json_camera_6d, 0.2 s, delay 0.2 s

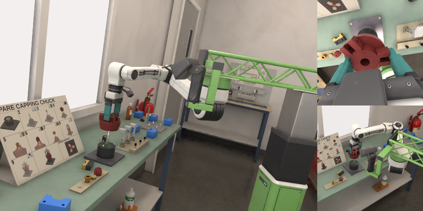R -228 52 1305, -17 97 19, 31 -13 94, 84. Base. Camera 564, 17 -96 -20
{"arm": {"position": [-0.228, 0.052, 1.305], "rotation": [-0.935, -0.218, 0.278, 0.310, -0.132, 0.941], "gripper": 0.084}, "base": [0.000, 0.000, 0.000]}

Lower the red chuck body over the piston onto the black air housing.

{"arm": {"position": [-0.235, 0.091, 1.314], "rotation": [-0.936, -0.218, 0.278, 0.309, -0.128, 0.942], "gripper": 0.074}, "base": [0.000, 0.000, 0.000]}
